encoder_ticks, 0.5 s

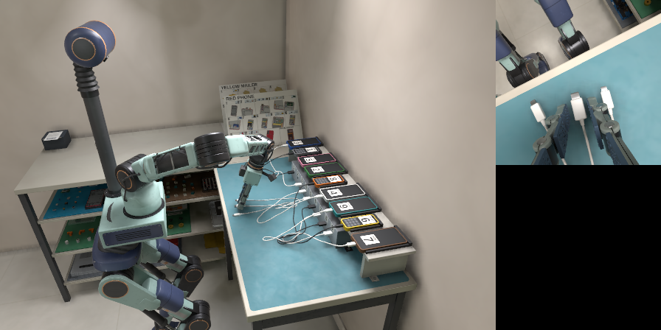R joints 46 63 72 108 -49 75 -119, 407 56 25, -33 9 -94, 25 97 0, 28. Torso joints 290. Base. Camera 191 -1113 871, 18 85 -49, 97 -23 -4
2569,2765,2866,3282,1492,2896,699,28,290,0,0,2048

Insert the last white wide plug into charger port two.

2568,2765,2865,3282,1492,2896,699,0,290,0,0,2048
